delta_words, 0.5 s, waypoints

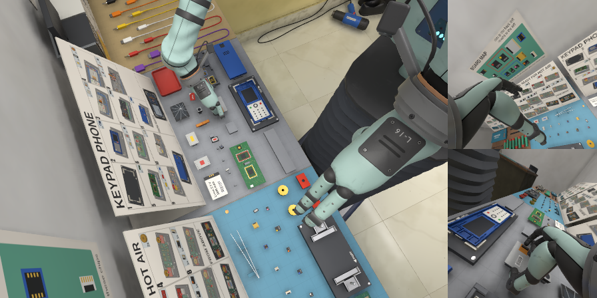R -25 793 420, 28 95 12, 39 0 -92, 34, tips 13 7 92, 13 71 93, 5 36 62. L 118 336 84, 0 100 0, 71 0 70, 81, tips 13 10 103, 18 -89 104, 3 -90 105. Base. Camera 799, -1 94 34, 100 1 0

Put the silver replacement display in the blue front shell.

R down 1 near 1 tipaway 0 close 7t500506498i500495498m500500497 L up 1 tipaway 0 B500499501
